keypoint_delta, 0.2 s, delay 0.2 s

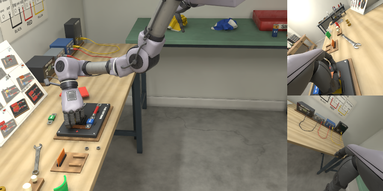R 148 520 1805, 0 100 0, -86 0 50, 96, tips 15 -12 123, 26 105 124, 5 106 125, -16 106 122, -40 102 103. L -294 672 1076, 0 100 1, -24 -1 97, 1, tips 16 -34 108, 22 -56 109, 5 -43 72, -11 -40 64, -27 -38 58. Base. Camera 704, -1 46 89, 100 3 0

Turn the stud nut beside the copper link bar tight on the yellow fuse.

R501500500 L500502498517499491484499507t500493498i500506497m500500497r500499497l500499497 B500500500
